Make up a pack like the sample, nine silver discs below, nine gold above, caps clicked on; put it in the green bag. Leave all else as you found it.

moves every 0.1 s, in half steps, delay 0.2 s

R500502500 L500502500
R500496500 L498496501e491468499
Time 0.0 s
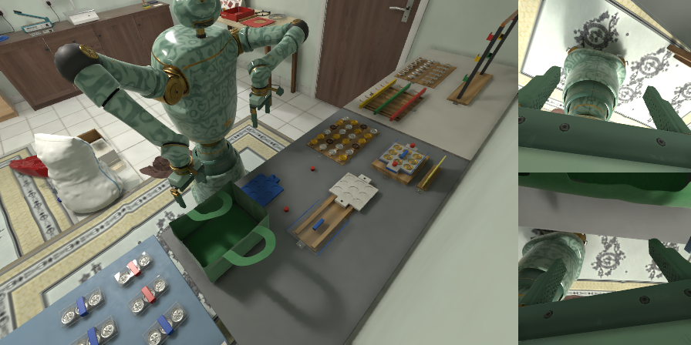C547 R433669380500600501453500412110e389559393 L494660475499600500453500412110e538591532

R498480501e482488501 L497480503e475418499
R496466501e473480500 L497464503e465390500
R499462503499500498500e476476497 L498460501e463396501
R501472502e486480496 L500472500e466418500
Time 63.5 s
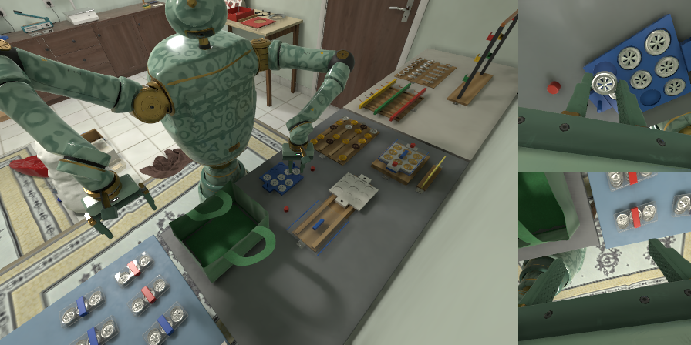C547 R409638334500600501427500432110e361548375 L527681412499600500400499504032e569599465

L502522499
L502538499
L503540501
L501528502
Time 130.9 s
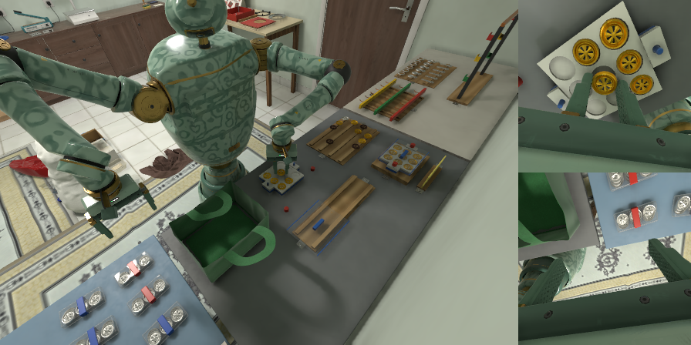C547 R409638334500600501427500432110e361548375 L512683412499600500400499504033e565605458

L500512500
L500508500
hold
hold
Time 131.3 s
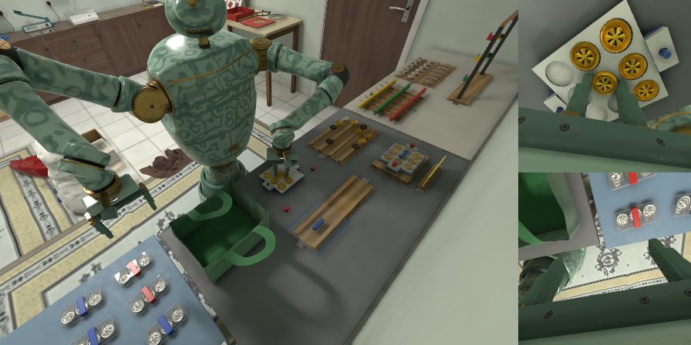C547 R409638334500600501427500432110e361548375 L512686412499600500400499505033e565607457

hold
L501502502500500500510
L501502502500500500504
hold
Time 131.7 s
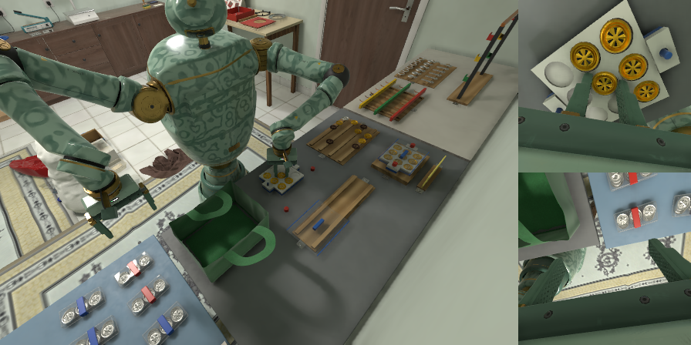C547 R409638334500600501427500432110e361548375 L512686412499600500400499505035e565607457

L498502501
L506490505
L520468511
L545462524
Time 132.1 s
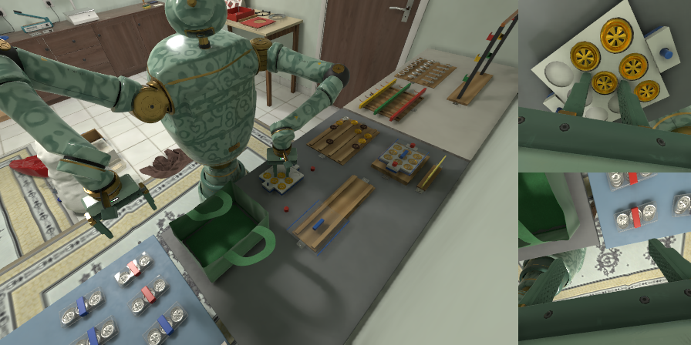C547 R409638334500600501427500432110e361548375 L512686412499600500400499505037e565607458

L577476539
L598492552500498500504
L605500555
L604502554
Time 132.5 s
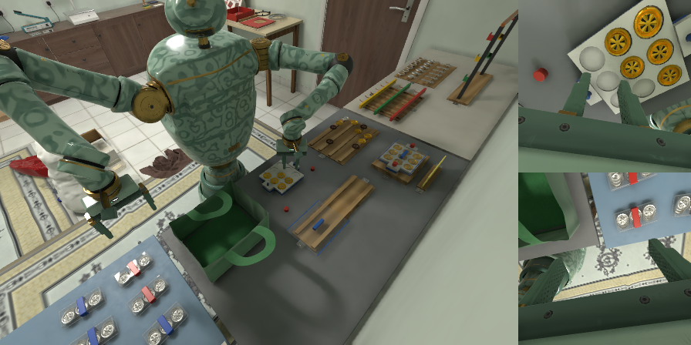C547 R409638334500600501427500432110e361548375 L527679420499600500400499505041e572602474

L604502554
L604502554
L604502554
L604502554
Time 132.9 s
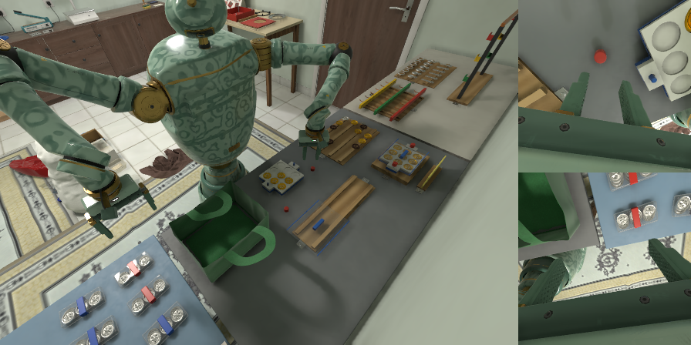C547 R408638334500600501427500432110e361548375 L547679429499600500400499505041e575601491

L604502554
L603502554
L604502554
L604502554
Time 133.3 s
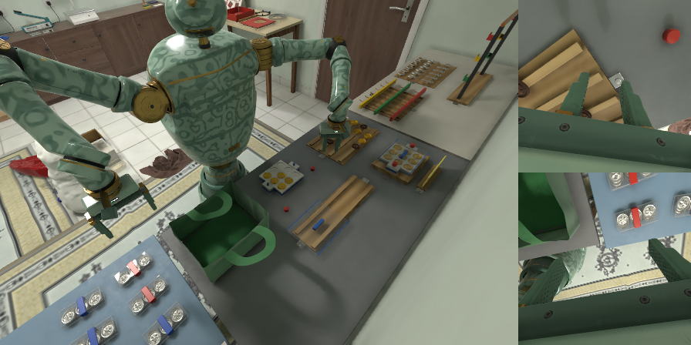C547 R409638334500600501427500432110e361548375 L572679442499600500400499504041e573601512

L604502554
L604502552
L602504552502498499500
L589506546
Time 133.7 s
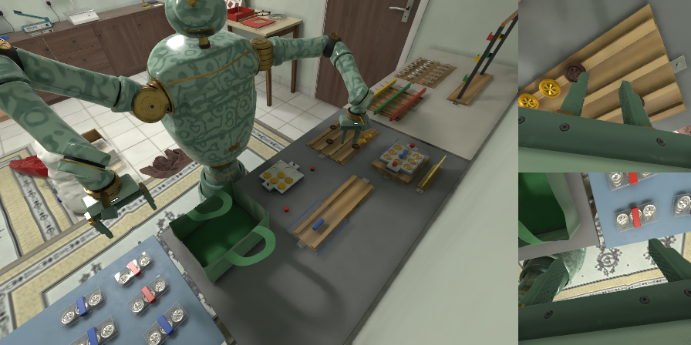C547 R409638334500600501427500432110e361548375 L591679452499600500400499504041e571601518

L564510532e501498496
L537510518
L515506508
hold
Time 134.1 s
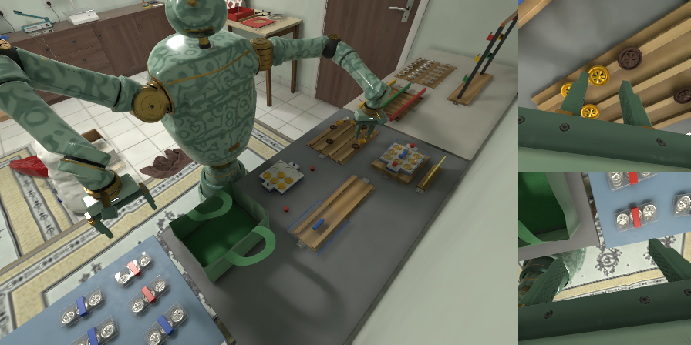C547 R409638334500600501427500432110e361547375 L609681461499600500400499503041e571602518

L500502500
hold
L500510500
L500522500
L500530500
